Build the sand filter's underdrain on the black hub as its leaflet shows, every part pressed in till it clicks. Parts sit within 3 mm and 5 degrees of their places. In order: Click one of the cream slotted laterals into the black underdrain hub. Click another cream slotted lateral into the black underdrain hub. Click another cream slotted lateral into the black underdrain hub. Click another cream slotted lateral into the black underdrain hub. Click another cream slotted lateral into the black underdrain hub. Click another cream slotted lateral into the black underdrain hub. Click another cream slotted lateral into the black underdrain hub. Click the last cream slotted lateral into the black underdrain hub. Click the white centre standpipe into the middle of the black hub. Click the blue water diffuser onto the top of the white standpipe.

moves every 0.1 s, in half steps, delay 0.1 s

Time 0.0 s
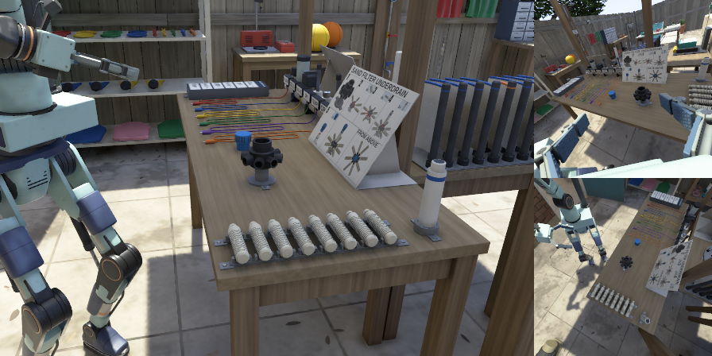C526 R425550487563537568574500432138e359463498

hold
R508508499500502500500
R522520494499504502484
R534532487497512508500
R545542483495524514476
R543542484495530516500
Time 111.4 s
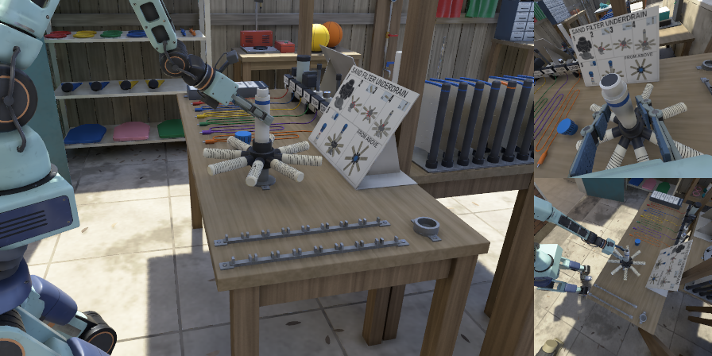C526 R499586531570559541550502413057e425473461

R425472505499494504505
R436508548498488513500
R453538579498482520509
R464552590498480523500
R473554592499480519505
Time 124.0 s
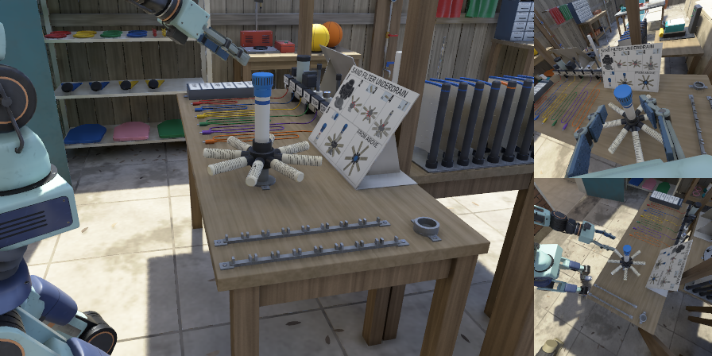C526 R483546517563558552563500423072e396457422

hold
hold
hold
hold
hold
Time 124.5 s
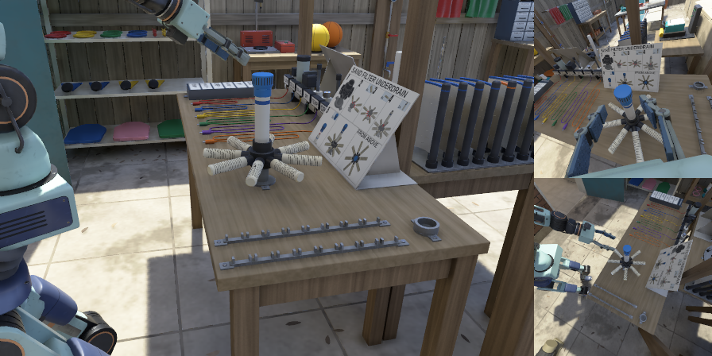C526 R483546517563558552563500423072e396457422

done
